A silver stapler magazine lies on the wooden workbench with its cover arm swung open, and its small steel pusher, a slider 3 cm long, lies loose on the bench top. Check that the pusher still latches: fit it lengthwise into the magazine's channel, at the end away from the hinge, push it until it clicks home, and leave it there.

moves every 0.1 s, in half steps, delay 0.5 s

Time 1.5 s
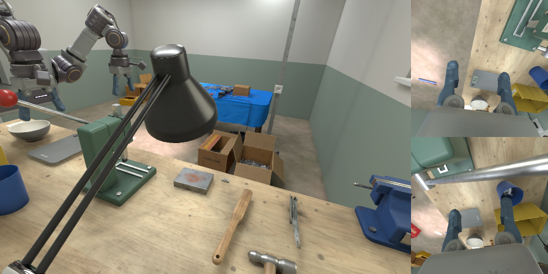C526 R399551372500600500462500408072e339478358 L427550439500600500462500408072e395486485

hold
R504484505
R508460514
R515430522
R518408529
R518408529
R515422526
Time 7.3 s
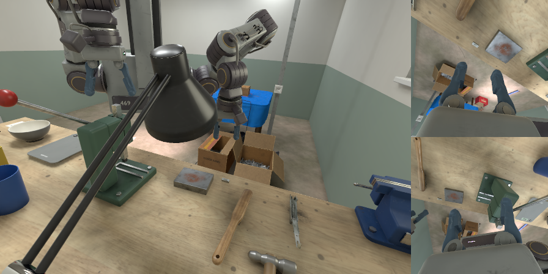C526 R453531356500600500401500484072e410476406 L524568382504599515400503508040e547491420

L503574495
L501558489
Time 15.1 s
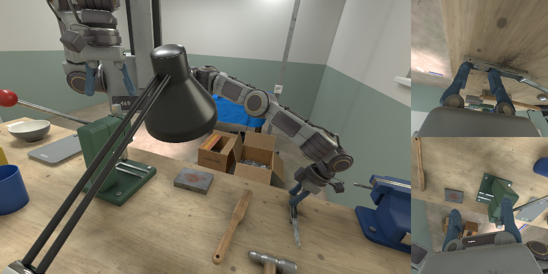C526 R453531356500600500401500484072e410476406 L580612366465593514463500407033e551544398

L500498500500500500467
hold
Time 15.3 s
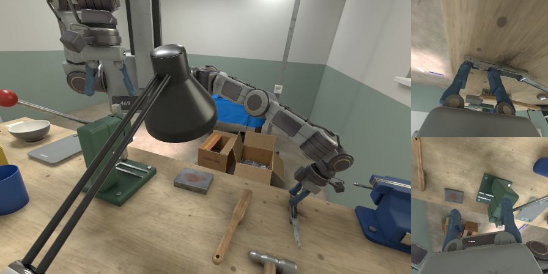C526 R453531356500600500401500484072e410476406 L580611366465593514462500407033e551543398

hold
hold
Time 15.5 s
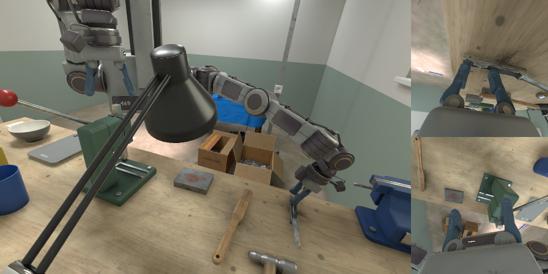C526 R453531356500600500401500484072e410476406 L580610366466593514462500407033e551543398

hold
hold
hold
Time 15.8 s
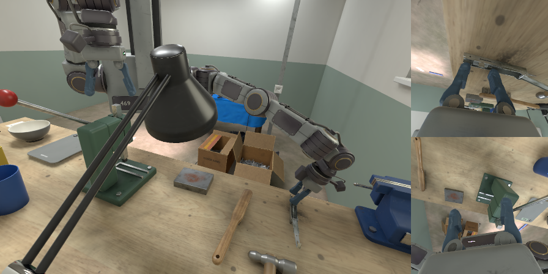C526 R453531356500600500401500484072e410476406 L580610366465593514462500407033e551543398

hold
L498502501
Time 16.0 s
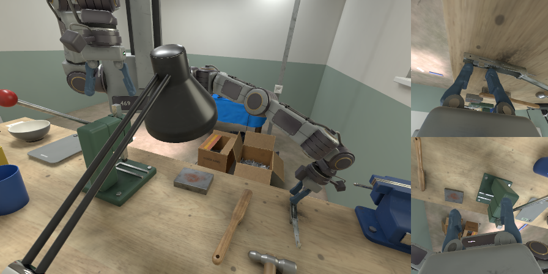C526 R453531356500600500401500484072e410476406 L580610366466593514462500407019e551543398

L498506501
L497510502500502500500
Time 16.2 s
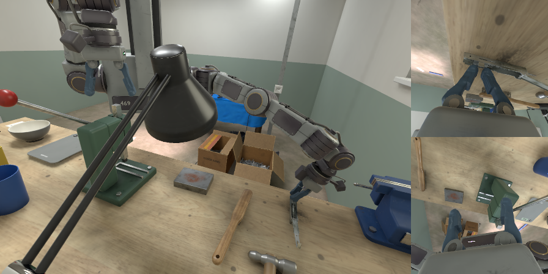C526 R453531356500600500401500484072e410476406 L580610366466593514462500407002e551543398

L497516502
L497518502
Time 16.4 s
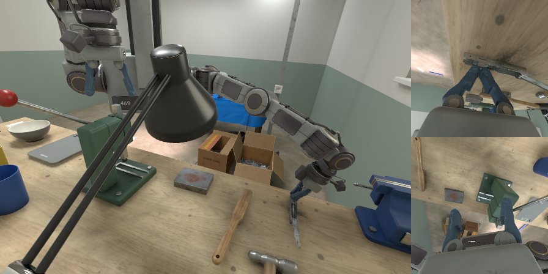C526 R453531356500600500401500484072e410476406 L580610366466593514462500407000e551543398

L498518501
L497520502
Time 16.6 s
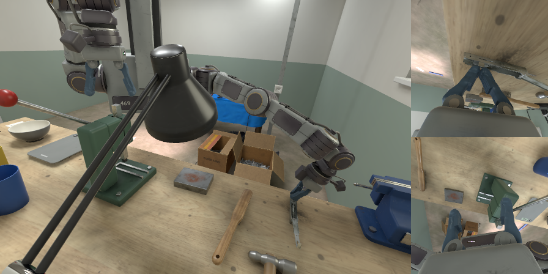C526 R453531356500600500401500484072e410476406 L580610366466593514462500407000e551543398

hold
hold
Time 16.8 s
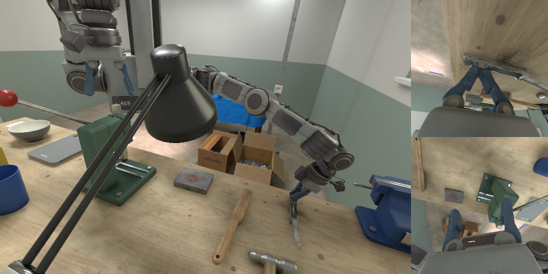C526 R453531356500600500401500484072e410476406 L580611366465593514462500407000e551543398

hold
L494500502
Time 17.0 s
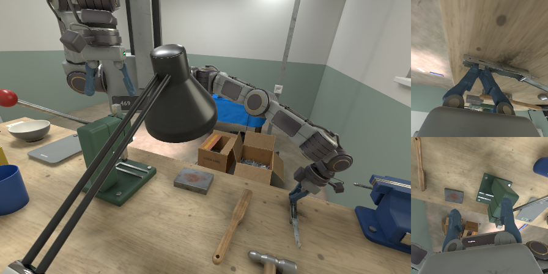C526 R453531356500600500401500484072e410476406 L580611366466593514462500408000e551543398

L492480503499500498540
L488448504497500492540
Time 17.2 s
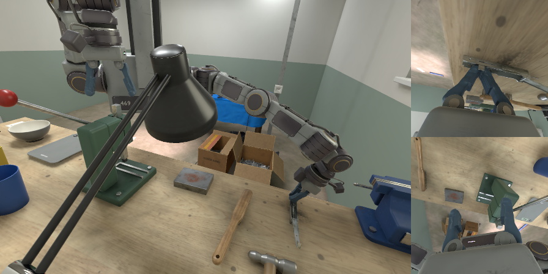C526 R453531356500600500401500484072e410476406 L580612366465593514462500408000e551543398

L482418509495498484540e534390530
L467400516493500475540e559366578
L450398524491502469540e571370615
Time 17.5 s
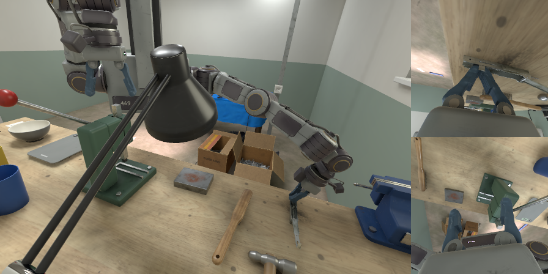C526 R453531356500600500401500484072e410476406 L580612366465593514462500408000e551543398

L439408526487506467540e560396621
L436424522486504470540e538424603
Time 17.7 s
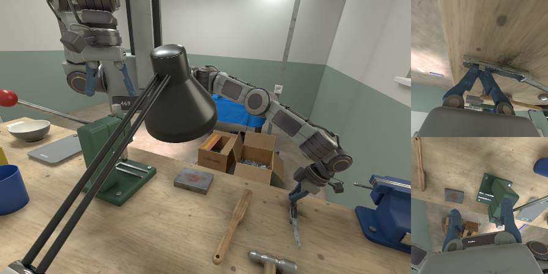C526 R453531356500600500401500484072e410476406 L579611366466593514462500408000e551542398

L445448518489502476534e520450571
L457468516492500483500e510468545
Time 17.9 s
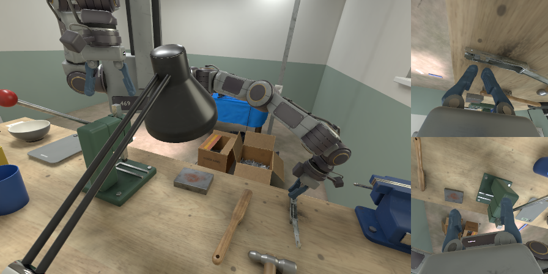C526 R453531356500600500401500484072e410476406 L578606367469594512463499407011e553535399

L475484510
hold
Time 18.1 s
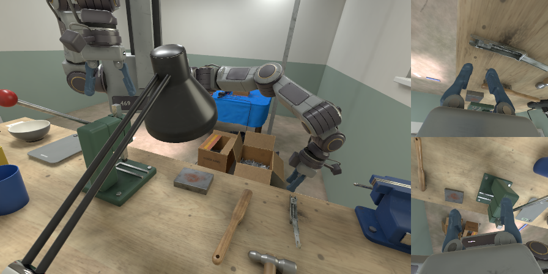C526 R453531356500600500401500484072e410476406 L575598369477597510463501407029e559523408

hold
hold
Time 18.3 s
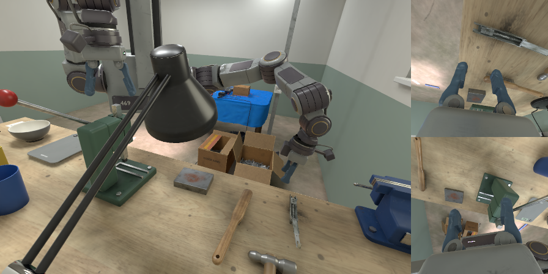C526 R453531356500600500401500484072e410476406 L570591371486599506462500408047e563516418

hold
hold
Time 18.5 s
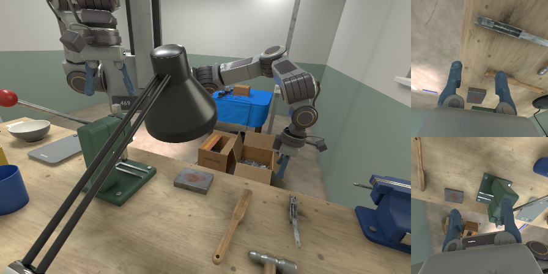C526 R453531356500600500401500484072e410476406 L566588372492600503462500408065e564513422

hold
hold
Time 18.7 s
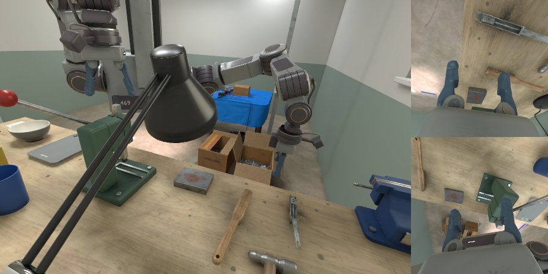C526 R453531356500600500401500484072e410476406 L564587373494600503462500408072e564512423

hold
hold
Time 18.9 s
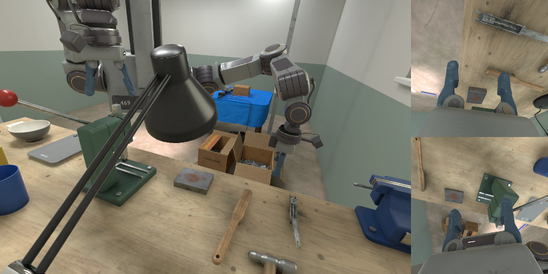C526 R453531356500600500401500484072e410476406 L564587373494600503462500408072e564512423

hold
hold
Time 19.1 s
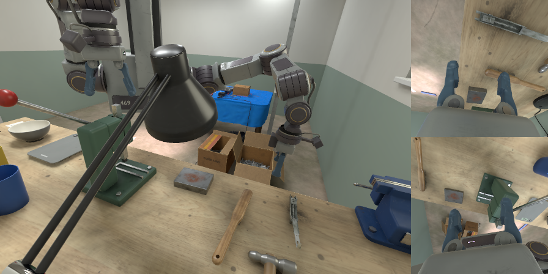C526 R453531356500600500401500484072e410476406 L564587373493600503462500408072e564512423

hold
hold
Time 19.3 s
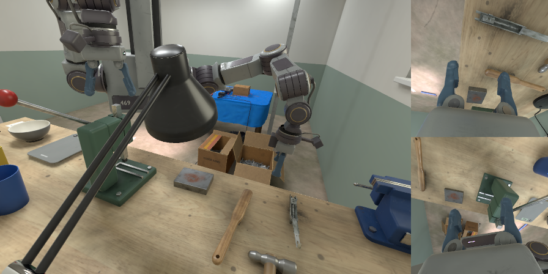C526 R453531356500600500401500484072e410476406 L564587373493600503462500408072e564512423

hold
hold
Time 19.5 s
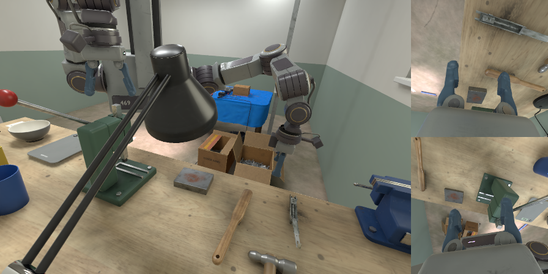C526 R453531356500600500401500484072e410476406 L564587373493600503462500408072e564512423

done
